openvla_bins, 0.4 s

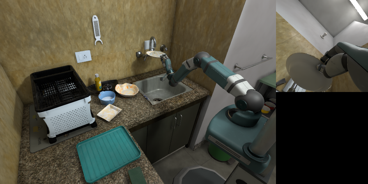R 199 -292 1285, -45 -64 62, 12 -73 -67, 0, tips 16 47 121, 20 58 125, 2 57 126. Base. Camera 762, 1 -82 -57

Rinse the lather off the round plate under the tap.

133 131 126 132 130 130 0 128 128 128 128 128 128 128 128 128 128 128 128
